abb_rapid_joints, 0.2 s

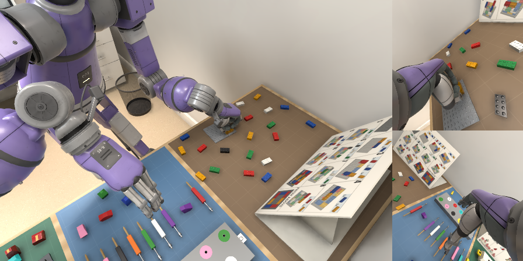R joints 69 62 -34 143 -129 96 -119, 418 -206 225, 0 0 -100, 100 0 0, 96, tips 15 -12 123, 21 106 124, 4 106 125, -13 107 122. L joints 32 4 -16 112 -33 -104 69, 442 213 6, 1 0 -100, -43 -90 -1, 0, tips 18 -39 103, 19 -57 104, 7 -44 68, -10 -40 59. Torso joints 405. Base. Camera 658 -331 655, -37 55 -75, 85 52 -4
T_ROB_R: MoveAbsJ [69.1,62.1,-34.0,143.3,-129.3,96.5,-119.5], vmax, fine, tool0;
T_ROB_R: g_MoveTo 96.0;
T_ROB_R: Set_thumb [14.9,-12.0,123.1];
T_ROB_R: Set_index [21.1,105.6,124.2];
T_ROB_R: Set_middle [3.9,106.3,125.3];
T_ROB_R: Set_ring [-12.6,106.7,121.6];
T_ROB_L: MoveAbsJ [32.0,3.8,-15.8,111.9,-33.2,-104.3,69.4], vmax, fine, tool0;
T_ROB_L: g_MoveTo 0.0;
T_ROB_L: Set_thumb [18.0,-39.4,102.7];
T_ROB_L: Set_index [19.0,-57.2,103.6];
T_ROB_L: Set_middle [6.5,-43.8,67.6];
T_ROB_L: Set_ring [-10.0,-40.3,59.5];
Set_torso [404.7];
Set_base [0.0,0.0,0.0];

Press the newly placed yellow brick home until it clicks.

T_ROB_R: MoveAbsJ [69.3,62.1,-33.9,143.3,-129.1,96.6,-119.5], vmax, fine, tool0;
T_ROB_L: MoveAbsJ [32.7,4.5,-16.2,111.8,-32.2,-105.4,69.3], vmax, fine, tool0;
T_ROB_L: Set_thumb [18.0,-38.4,104.7];
T_ROB_L: Set_index [18.6,-56.8,105.7];
T_ROB_L: Set_middle [6.5,-43.8,65.3];
T_ROB_L: Set_ring [-10.0,-41.3,57.4];
Set_base [-0.2,0.3,0.0];
